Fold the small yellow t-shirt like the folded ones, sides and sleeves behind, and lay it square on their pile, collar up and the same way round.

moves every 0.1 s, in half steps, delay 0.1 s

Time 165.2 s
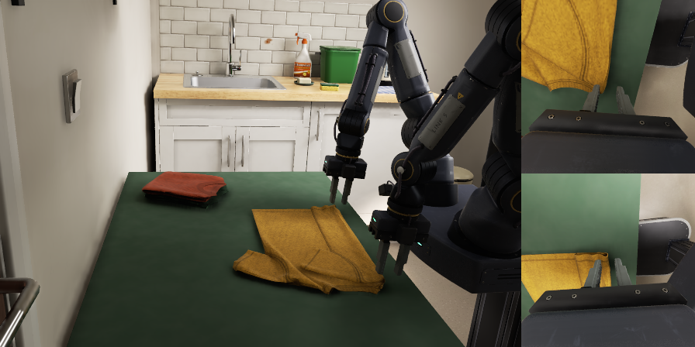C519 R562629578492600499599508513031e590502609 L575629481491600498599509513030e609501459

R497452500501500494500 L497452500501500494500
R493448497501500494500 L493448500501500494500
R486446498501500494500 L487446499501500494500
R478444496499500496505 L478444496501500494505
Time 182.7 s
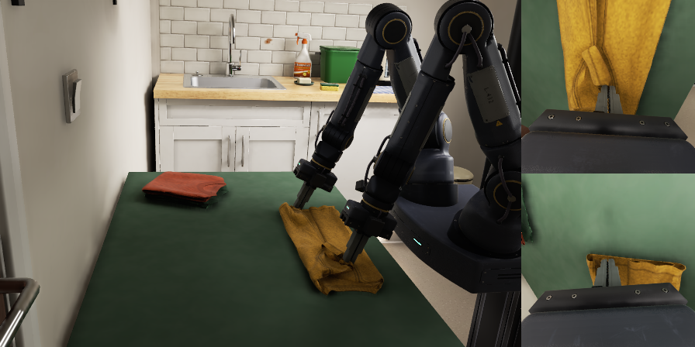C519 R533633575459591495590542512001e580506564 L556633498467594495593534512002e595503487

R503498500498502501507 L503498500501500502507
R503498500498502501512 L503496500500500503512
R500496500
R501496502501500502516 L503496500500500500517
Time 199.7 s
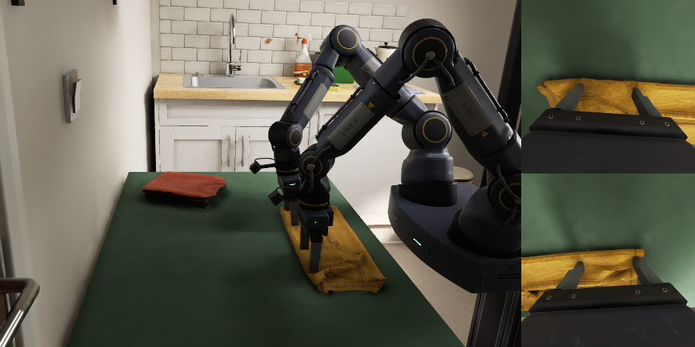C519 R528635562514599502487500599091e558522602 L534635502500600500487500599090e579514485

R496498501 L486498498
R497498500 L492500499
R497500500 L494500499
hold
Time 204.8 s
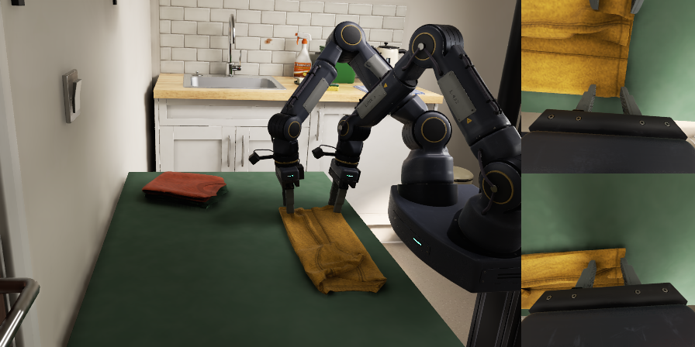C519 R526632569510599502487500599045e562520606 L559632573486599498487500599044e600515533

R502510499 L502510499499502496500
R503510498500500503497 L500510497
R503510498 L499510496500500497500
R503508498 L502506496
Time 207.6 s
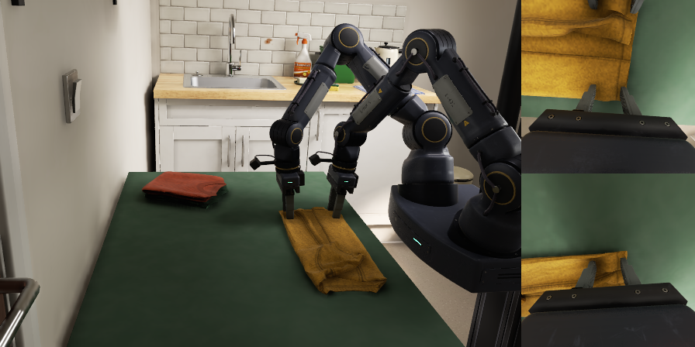C519 R526636568509600502487499599044e560521605 L559636573489599499488500599044e596518534

L500506497
hold
L500504497
R502504499500500500495 L500504497500500500495
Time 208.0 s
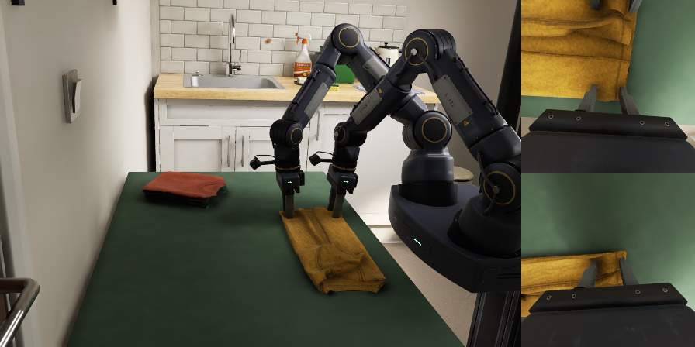C519 R526636568508600502487499599040e560521606 L558636573489599499488500599040e596518534

hold
R503504498500500500495 L503506498500500500495
hold
R504504499500500500495 L503504498500500500495
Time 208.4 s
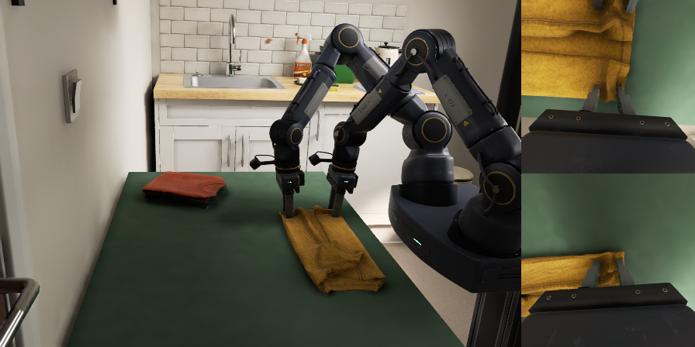C519 R526636568509600502487500599031e560521606 L558636573489599499488500599031e596518534

hold
R503504500500500500495 L502506499500500500495
hold
R503504500500500500496 L502506496500500500495
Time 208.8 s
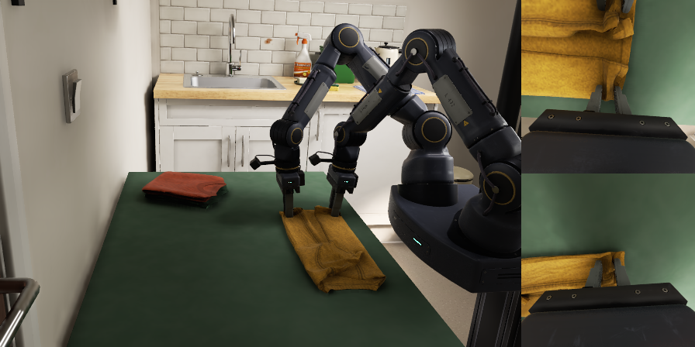C519 R526636568508600501487500599022e560521606 L558636573489599499488500599022e596518534

hold
R503504500500500500494 L502504496500500500495
hold
R502504499502500499496 L502506499500500500496
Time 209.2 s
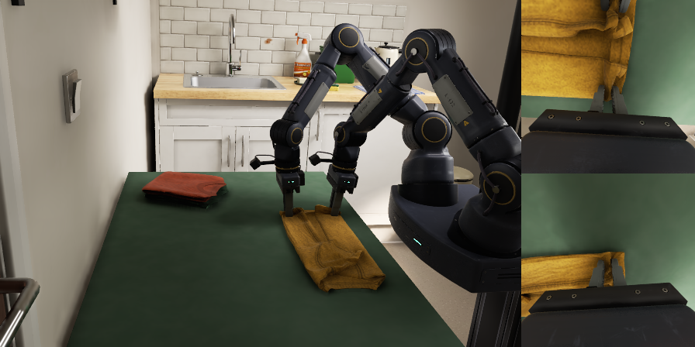C519 R526636568508600501487500599013e560521606 L558636573489599499488500599013e596518533

hold
R504504499500500500495 L502506499500500500495
L502506499500500500495
hold
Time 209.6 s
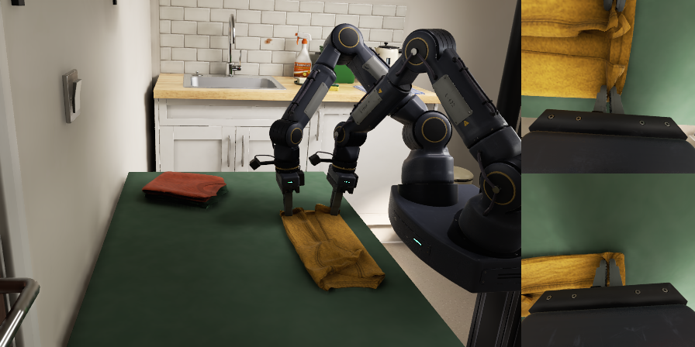C519 R526636568508600501487500599004e560521606 L558636573489599499488499599005e596518533

R503506500 L502504499
hold
R503504500 L502506499500500500490
hold
hold
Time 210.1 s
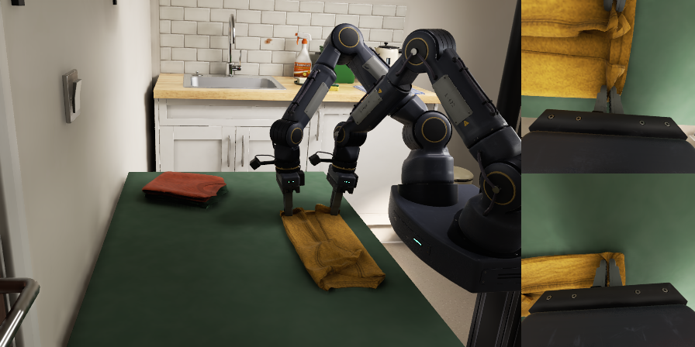C519 R526636568508600501487500599004e560521606 L558636573489599499488500599004e596518534

hold
L502504499
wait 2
R503492500503502500500 L503492498
R503478498 L504478495503500500500
R504468495504500499490 L503468493
R503462490506500501500 L503464490503500500500
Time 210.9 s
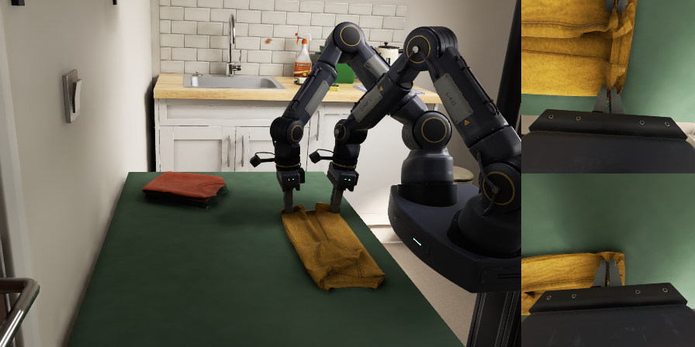C519 R527633568508600502488499599004e561520605 L558633572489599500488498599004e597517532

R504458488506500501500 L504460488504500499500
R504456485506500501500 L504456485506500501500
R505456482 L505456482506500501500
R502456479506500501500 L505456479
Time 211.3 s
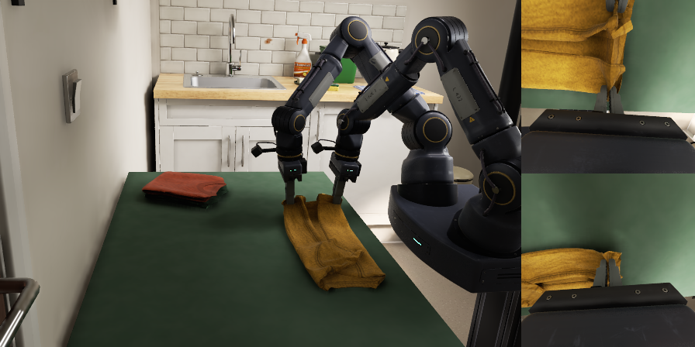C519 R527625566508599506488495599003e565516604 L559625570489599503488495599004e599511526

R504454475507500500500 L506452477506500501500
R505450472507500500500 L505450472507500500500
R506446464508500501500 L506448464508500501500
R507448458510500500500 L507448458508500501500
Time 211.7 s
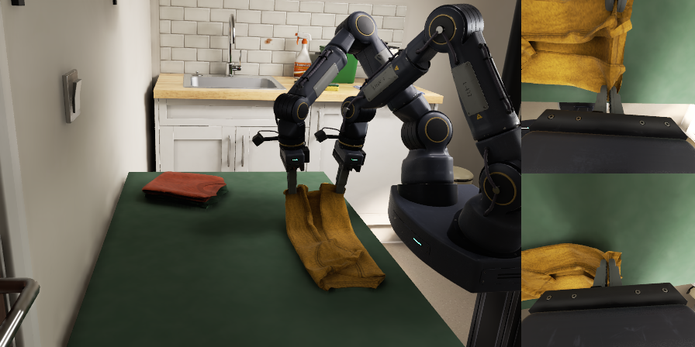C519 R528615561508599511488490599003e567513601 L560615565489599508488491599004e602505517

R509450450510500500500 L507448451510500500500
R508452445510500500500 L510452444510500500500
R510460441511500502500 L509460440508500501500
R510466437511500502500 L511466439508500501500
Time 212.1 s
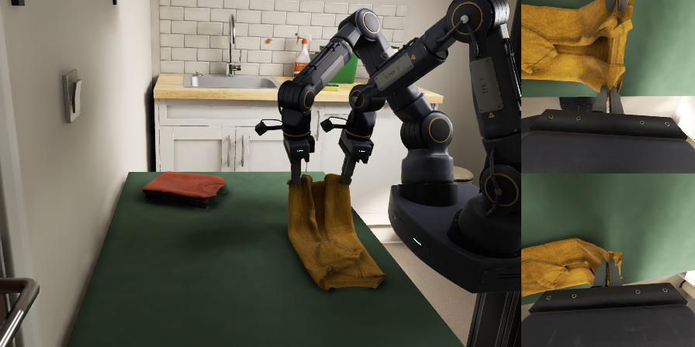C519 R529605550507598518488483598003e569511595 L561605554488598514488484598004e607498502

R510472434510500503500 L510472434510498500500
R511476429508500501500 L511476429511498502500
R513480425511500502500 L512478426511500502500
R512484423511500502500 L512484423510500500500
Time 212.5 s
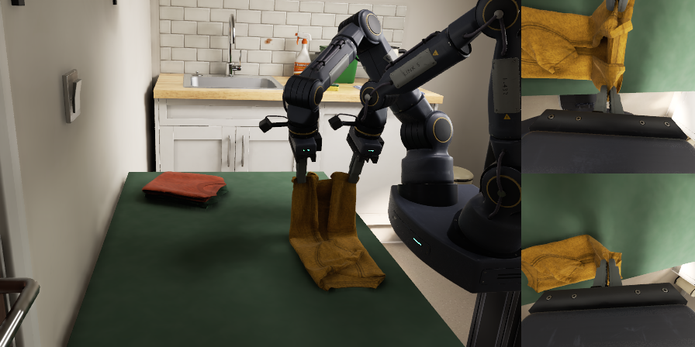C519 R531599536506597524488477596003e567512584 L563599540486597522488477596004e614495486

R512494426511500502500 L512494426510500500500
R512502426510500500500 L512504426510500500500
R513512428510500500500 L512512426508500501500
R512520426511500502500 L512518426510500503500
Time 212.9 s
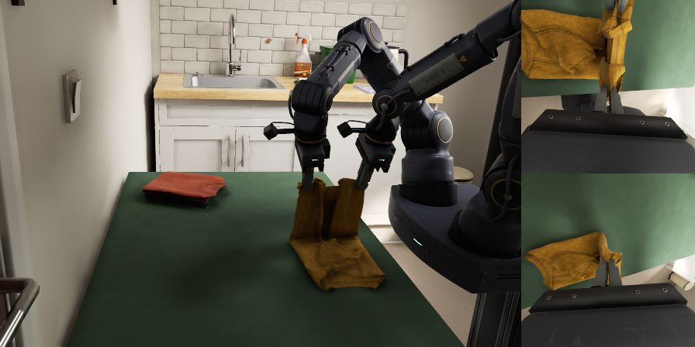C519 R533598520505595532488469594003e564516569 L565599525486595529488470595004e621495471

R511526431510500503500 L511524431510500503500
R509526440510500503500 L511526439510500500500
R508530448508500501500 L509530447508500501500
R507534451508500501500 L510534451508500501500
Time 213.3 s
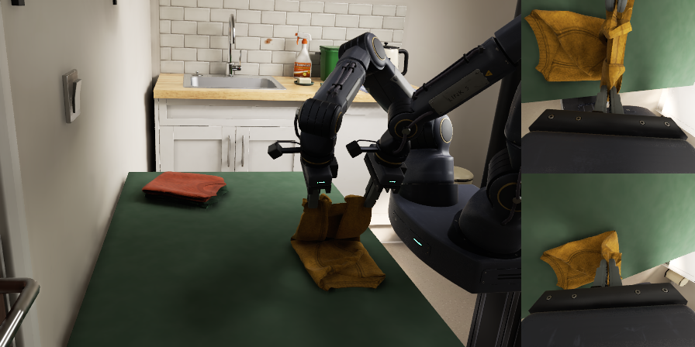C519 R535604506504592539489462592003e563524553 L567604511485592535488463592004e626496464

R508540455507500503500 L508540455507500500500
R508542460506500501500 L506542459506500501500
R505544465506500501500 L506544464506500501500
R505542469506500501500 L505542469506500501500
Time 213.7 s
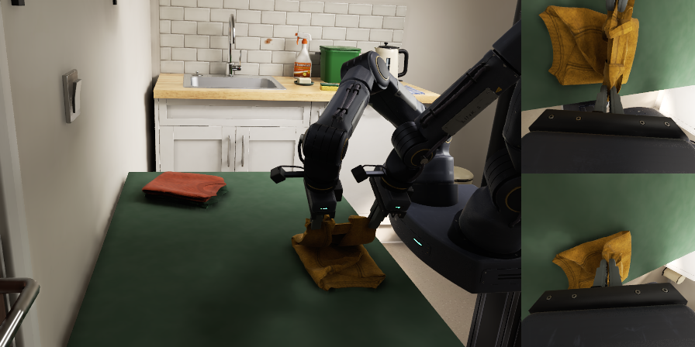C519 R536613497504590543489457590003e564534541 L568613501484590540488458590004e623497461

R506538477507500503500 L504538475506500501500
R503536480506500501500 L503536480506500501500
R503534483506500501500 L504534485506500501500
R502532486506500501500 L504532488506500501500
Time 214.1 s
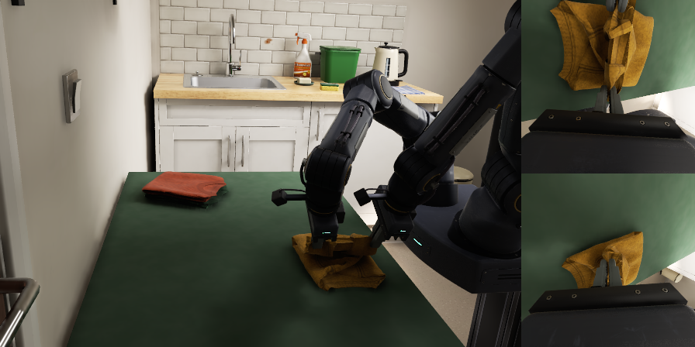C519 R537621491503588547489453588003e565543533 L569621496484588544488454588004e615500457

R505530489 L504530488504500502500
R503528490503498500500 L503528490504500502500
R501526494503500500500 L504526495503500500500
R502522496503500500500 L502522496503500500500
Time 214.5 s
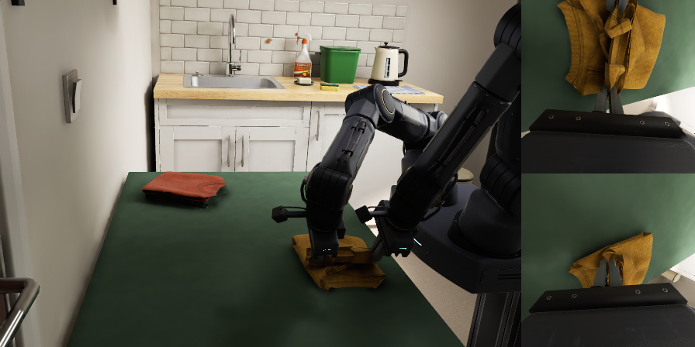C519 R537627488503587550489451586003e566551528 L569627493483587547489451587004e609505451

R503514500503500500500 L502512499503500500500
hold
hold
hold
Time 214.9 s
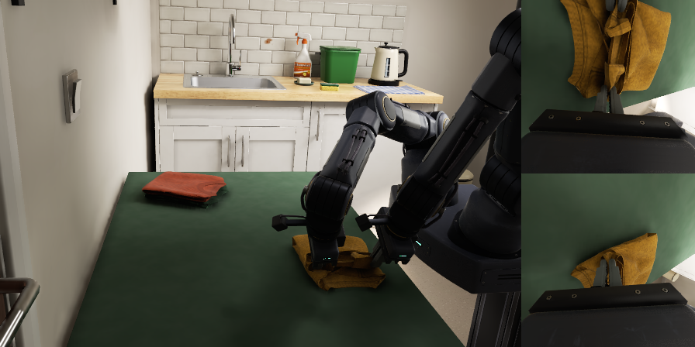C519 R537630488503586551489449586003e566554526 L569630492483586548489450586004e606508447

hold
hold
R501498504 L500500503
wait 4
R502498499494500499510 L501498502494500499510
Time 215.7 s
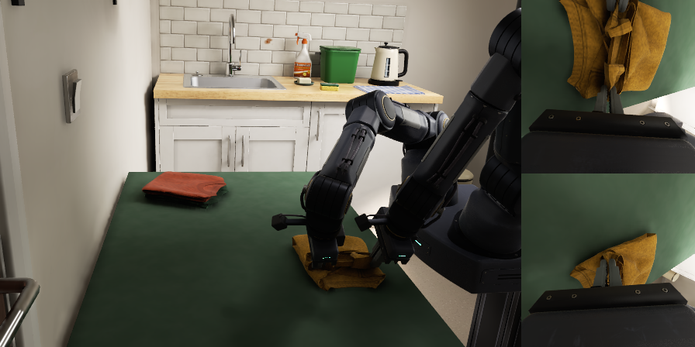C519 R537630488503586551489449586003e566554526 L569630493483586548489450586004e606508447

R503498498487500499511 L502498499489500498500
R503496498484500499500 L503498498486500498500
R504496495484498499519 L502498496484500499518
R505498489482500498500 L503500493482500498500
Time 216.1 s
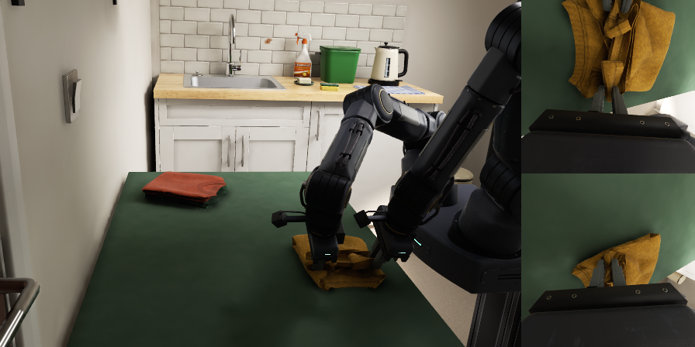C519 R537630488503589545489456589014e565550529 L569630492484589542488456589014e606506451

R505500489477500499510 L503500490479500498510
R504500488473500497500 L503500490475500496500
R504500488473500497510 L504500488473500497510
R502500489473500497500 L504500488473500497500
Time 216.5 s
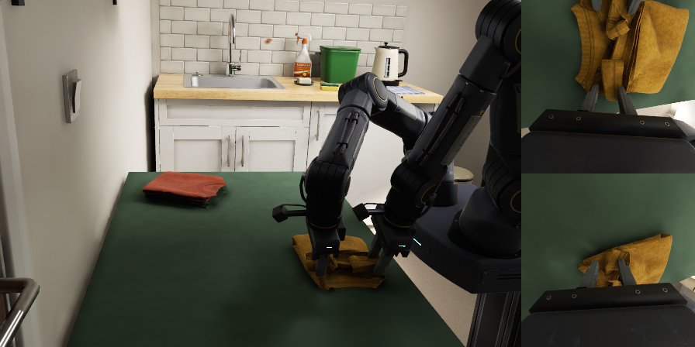C519 R538630485504595531488470594035e562545535 L570630490486595529488469594035e605502462

R504500488473500497505 L504500488473500497505
R503500490476500497500 L502500489474502498500
R503500490476500497500 L501502492476502497500
R503502493478500496500 L503504493479500498500
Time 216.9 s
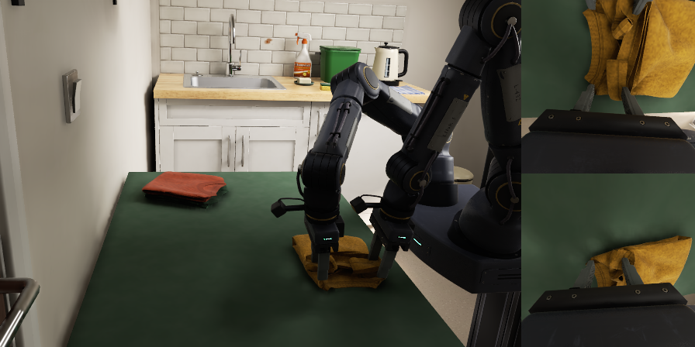C519 R538630482507599513488488598050e558540542 L570630487488599511488488598050e604499479

R501504494479500498500 L503504493479500498500
R503504493482500498500 L503504493480500497500
R503504493484500499500 L503504493483500497500
R501502494 L503502493490500500500
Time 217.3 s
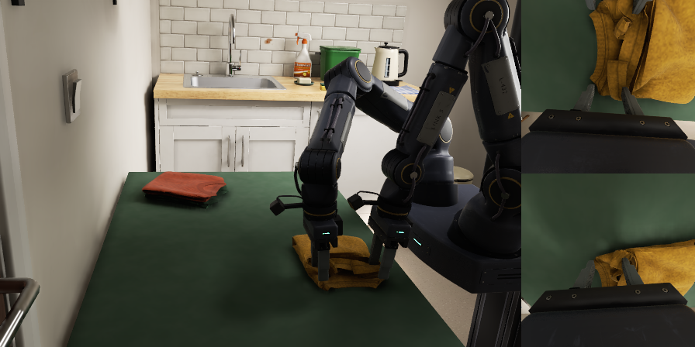C519 R539631481509600499487502599050e555539549 L570631485490599496488503599050e602499494

R503500493 L504500495496500501500
R504500492499500498500 L503500493
R504502492 L503502493
R501500492 L503502490
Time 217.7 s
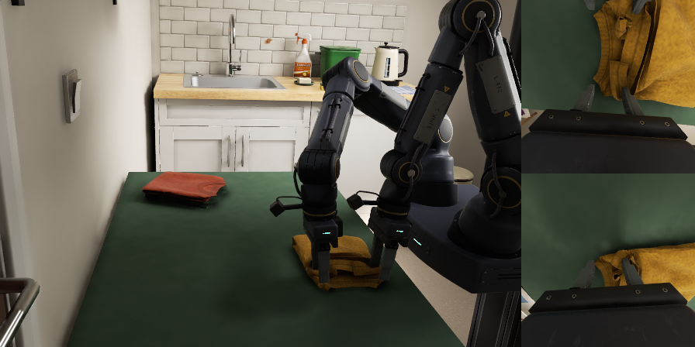C519 R539632479509599494487507599050e555539550 L570632484491599492488507599050e602500498

R504500488 L505500489
R504500488 L504500488
R505500487 L502500486
R504500485 L504500485
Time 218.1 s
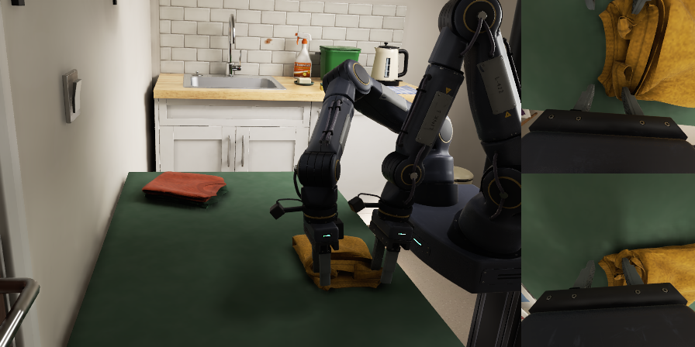C519 R539632476510599494487507599050e555541547 L571632481490599492488507599050e601500495

R504500485 L504498485
R504500485 L503498483
R505498482 L505500482
R503498480 L503500480
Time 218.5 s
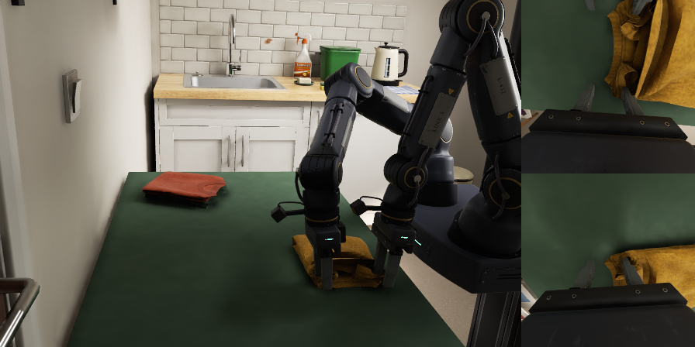C519 R540632473510599494488507599050e556542545 L571632478491599492488507599050e600500493

R503498480 L505498482
L502498489
hold
R501498502 L501498502
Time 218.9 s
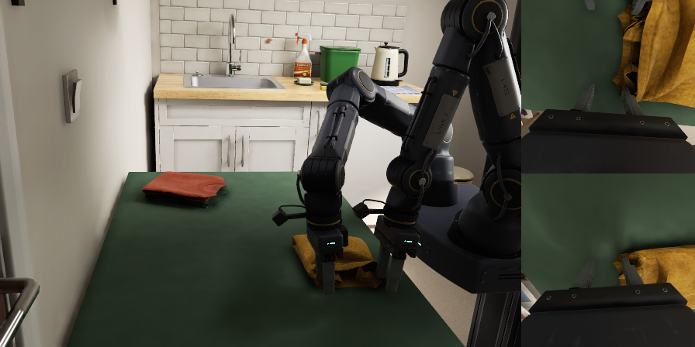C519 R540632470510599494487507599050e557544542 L572632474491599492488507599050e600500490

hold
hold
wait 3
R502498496 L502498496
R504498492 L504498492
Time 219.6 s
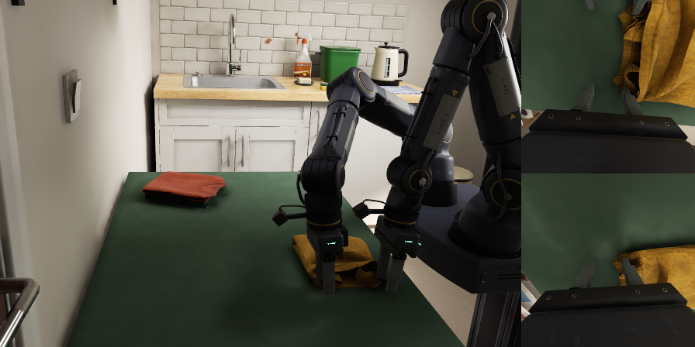C519 R540632470510599494488507599050e557544542 L572632474491599492488507599050e600500490

R503496490500500503500 L503498490
R503492493 L503494493
R500484497498500501500 L503484498
R501474502 L504474502
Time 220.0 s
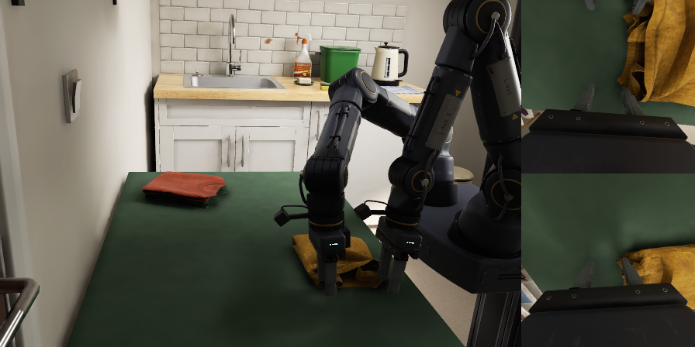C519 R540631468509599494487507599050e558544540 L572632472490599492488507599050e601500488

R501460504497500500500 L502460506497498500500
R501452509497500500497 L501452509497498500497
R500456517497500500500 L502456516497500500500
R498468526 L500466524496500498494e537492535
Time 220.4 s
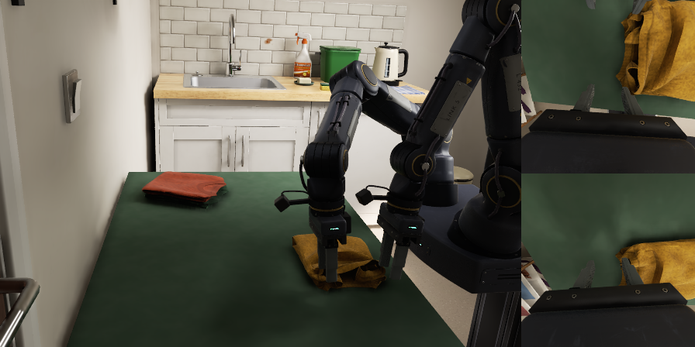C519 R540622469509599492487509599047e558539544 L572623474491599490487508599050e613495492

R495474545497500500497 L495474545e528498551
R493476566496500501494 L493478566496500498497
R489478588496500501500 L490480587496500498500
R487482597497500502496 L490482597498500497496
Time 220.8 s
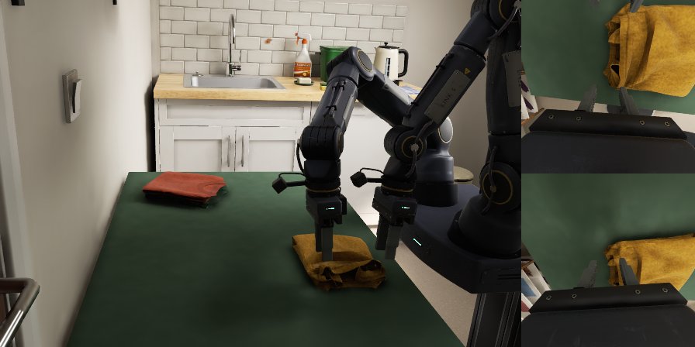C519 R539618479509599490487511599041e557533552 L571618484492599488487511599041e618495500

R486486602497500502500 L489484603498500497500
R489488598497500500500 L489488598498500497500
R489492586497500500500 L490494587
R488496574497500500497 L493498573499500498497
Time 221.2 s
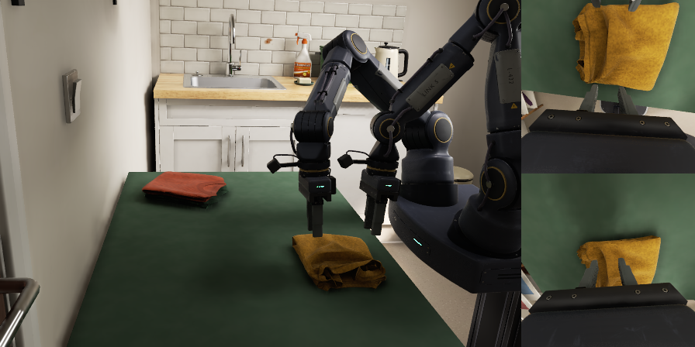C519 R536616499508599488487513598037e556524571 L568615504494599486487514598037e622498514

R492504562 L496504561497500500500
R494508553497500500500 L496508554
R495514548 L495514548
R495518542 L495518542499500498500
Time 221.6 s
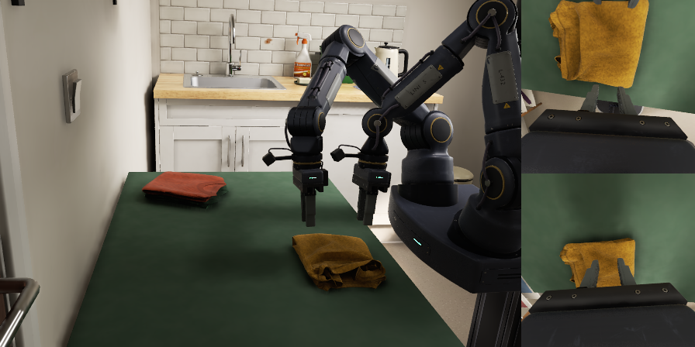C519 R534617512508599485488516598034e557522583 L567617517495599484487515598034e624501523

R496522539498500501500 L496522537497500500500
R497522534497500500497 L497522531497500500497
R498520528 L500520527500500500497e495520531
R496518522 L501520522500500500497e494518526
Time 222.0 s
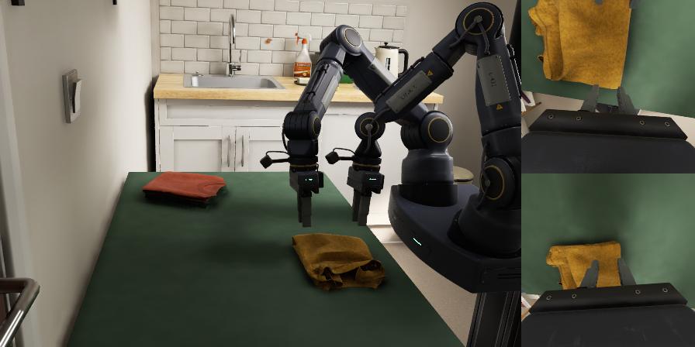C519 R533621520509598484487517598034e556522589 L566621525496598482487517598034e622505530

R499512513500500500497 L499512513500500500497
R501504504500500500497 L501504504500500500497
hold
R502498499
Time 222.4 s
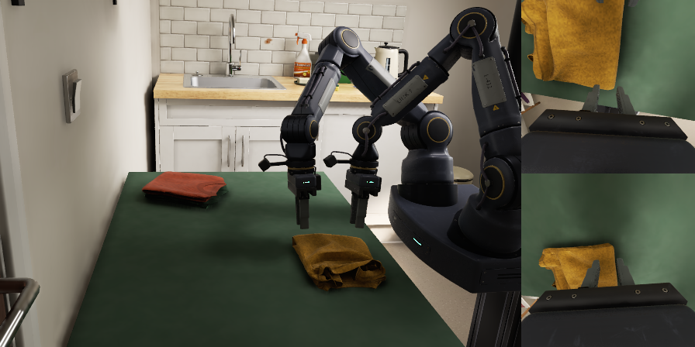C519 R532624523509598484487517598031e556523591 L566624527496598482487518598031e621508534

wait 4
R502498496 L502498496
hold
hold
hold
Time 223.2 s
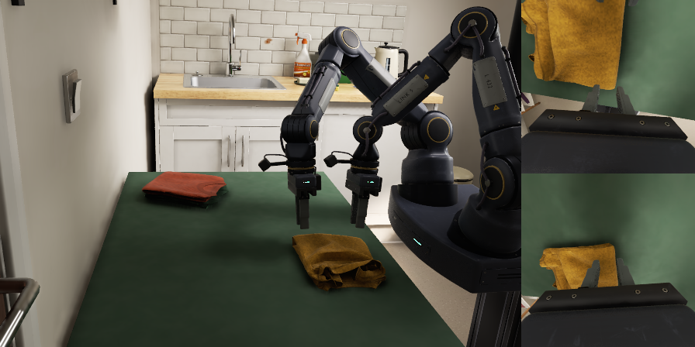C519 R532623522509598484488517598031e556523591 L566623527496598482487517598031e621508533

R503500500 L502500499
R502504499 L502504499501500502500
R502508499503500500500 L503508500
R502512499 L503510500503500500500
R502512499503500500500 L501512502
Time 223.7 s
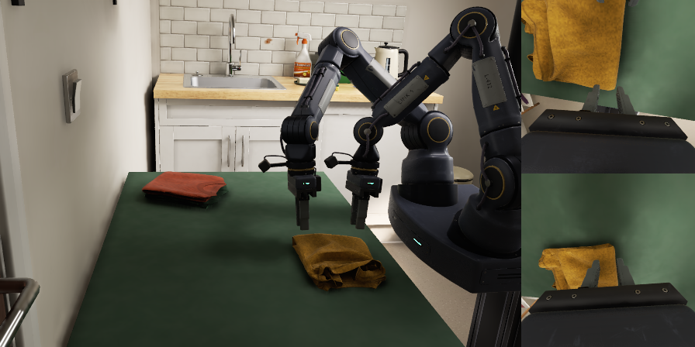C519 R532625522509598485487516598031e555524589 L566625527495598482487517598031e620508533

R500510500503500500500 L500512500504500502500
R499510498 L500510500504500502500
R502510499503500500500 L503510500
R502510499504500502500 L503510500503500500500
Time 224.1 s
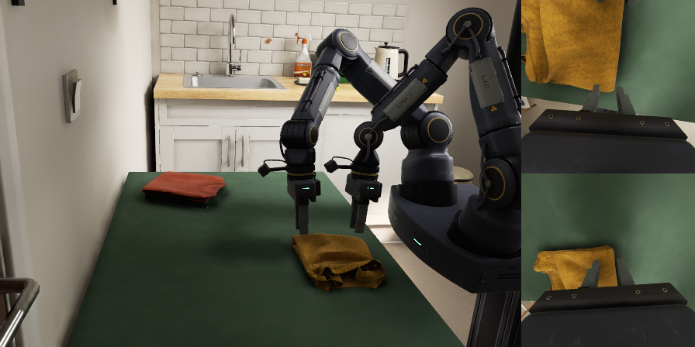C519 R532627522509599486487515598031e554525588 L566627527495599485487514598031e618508533

R502510499504500502500 L502510499503500500500
R502512499503500500500 L502510499504500499500
R502510499504500499500 L503510500
R502510499 L501510502504500502500
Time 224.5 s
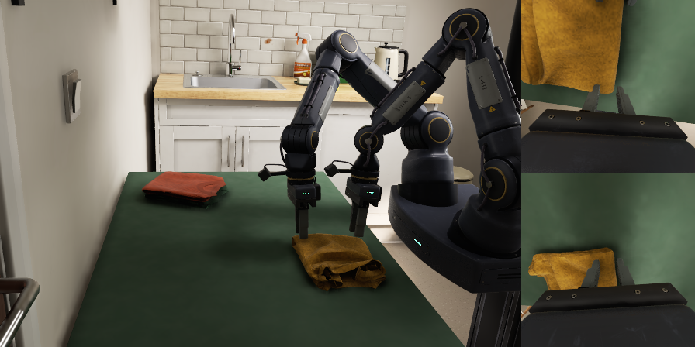C519 R532630522508599488487513598031e554525586 L566629527495599487487513598031e616509533

R502510499503500500500 L501510502
R500510500 L500510500
R502510499 L502512499
R502512499 L502512499
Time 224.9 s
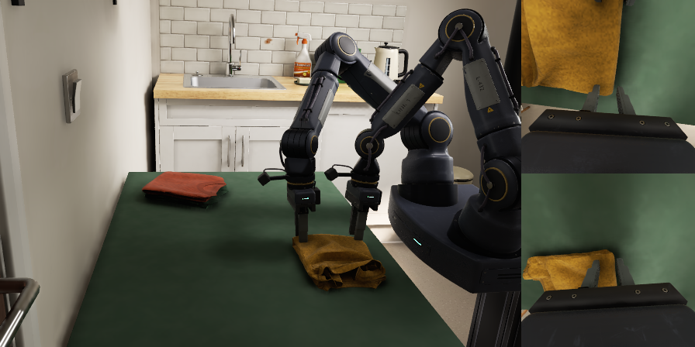C519 R532632522508599490487511599031e553527584 L566632527494599488487511599031e614509533

R502512499 L502512499
R502510499 L502510499
R502506499 L502508499
hold
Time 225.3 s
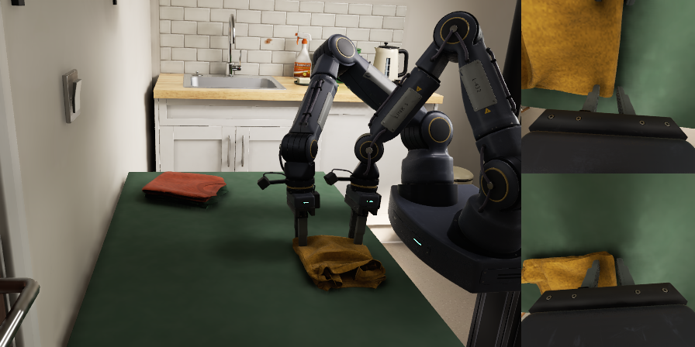C519 R532634522508599490487511599031e552528584 L566634527494599488487511599031e612510533

hold
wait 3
R503502500
L502502499
R502502499 L502504499
